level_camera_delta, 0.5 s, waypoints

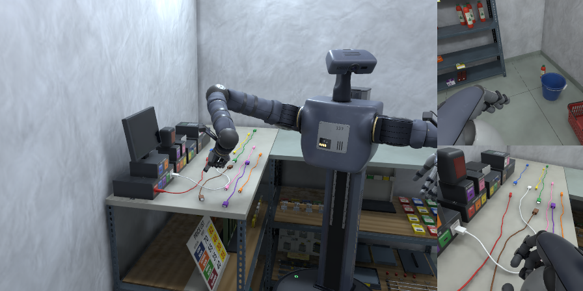R -48 522 1421, -48 87 12, 24 1 97, 13, tips 17 27 106, 17 67 108, 6 43 74, -10 40 66, -21 39 60. L 591 436 1052, -49 86 13, 25 0 97, 96, tips 15 12 123, 21 -106 124, 4 -106 125, -13 -107 122, -28 -104 102. Base. Camera 636, 0 29 96, 100 0 0

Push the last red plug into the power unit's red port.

R500500500500500500499i500499500m500500499r500500499l500500500 L498500500 B500500433
